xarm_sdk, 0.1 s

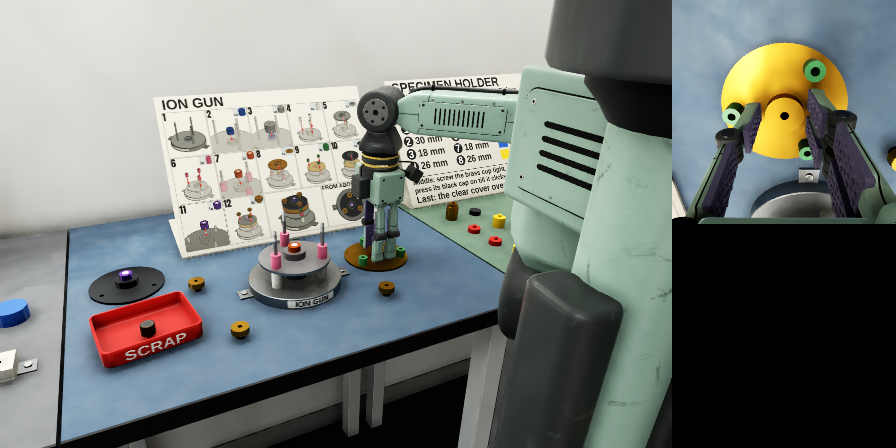R 713 -44 24, 0 0 -100, -99 -11 0, 41. Base. Camera -15 299 418, 86 -31 -40, -34 -94 1
arm.set_servo_cartesian([713.2, -43.7, 23.5, 180.0, 0.2, -83.9])
arm.set_gripper_position(290)
base.move(0.0, 0.0, 0.0)

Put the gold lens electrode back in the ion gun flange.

arm.set_servo_cartesian([713.2, -43.7, 24.5, 179.9, -0.3, -83.9])
arm.set_gripper_position(156)
base.move(-0.1, -0.1, 0.0)
